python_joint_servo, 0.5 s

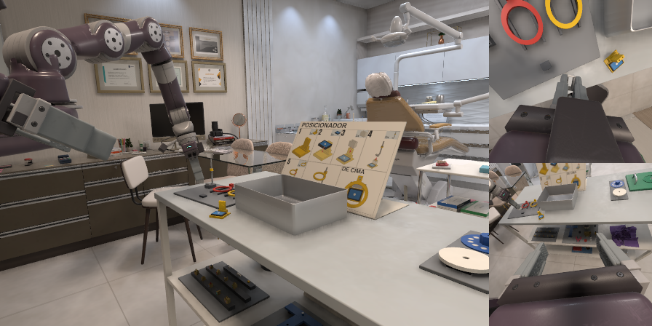R joints 15 -8 64 118 -80 -59 -171, 336 -64 291, 40 77 -50, 87 -49 -4, 94. L joints 74 70 -10 98 -140 -26 92, 241 597 97, 27 -6 -96, 36 -92 16, 14. Torso joints 827. Base. Camera 597 -381 320, -19 97 -17, 98 18 -4
right.servo_j([0.255, -0.147, 1.123, 2.058, -1.402, -1.028, -2.977])
right.gripper.move(0.094)
left.servo_j([1.293, 1.230, -0.174, 1.708, -2.448, -0.452, 1.601])
left.gripper.move(0.014)
torso.move(0.827)
base.move(0.000, 0.000, 0.000)

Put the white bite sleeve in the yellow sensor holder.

left.servo_j([1.134, 1.304, -0.150, 1.609, -2.346, -0.718, 1.176])
left.gripper.move(0.000)
